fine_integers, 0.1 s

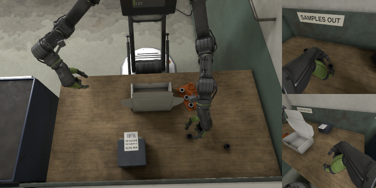R 469 -312 971, -13 58 -80, 98 18 -2, 22, tips 15 21 125, 15 72 125, 6 43 74, -10 40 66, -22 39 60. L 709 168 895, 33 -50 -80, -83 -55 0, 22, tips 15 -21 124, 15 -72 125, 6 -44 74, -10 -40 66, -21 -39 60. Base. Camera 888 -31 1774, -39 -3 -92, 2 100 -4
46870,-31210,97127,-16637,-19814,-5218,2219,1516,2076,12464,1501,7244,12536,641,4345,7408,-986,4015,6594,-2158,3895,5961,70924,16762,89500,24049,-12967,7959,2165,1535,-2143,12445,1531,-7240,12547,609,-4375,7428,-991,-4002,6619,-2118,-3940,5971,0,0,0

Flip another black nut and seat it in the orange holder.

46810,-31212,97170,-16634,-19816,-5221,2216,1519,2028,12436,1522,7243,12500,659,4352,7475,-992,4029,6620,-2122,3898,5993,70998,16810,89454,24093,-12953,8008,2192,1546,-2130,12446,1523,-7181,12541,597,-4407,7420,-996,-3996,6592,-2168,-3950,5933,-1,2,-1
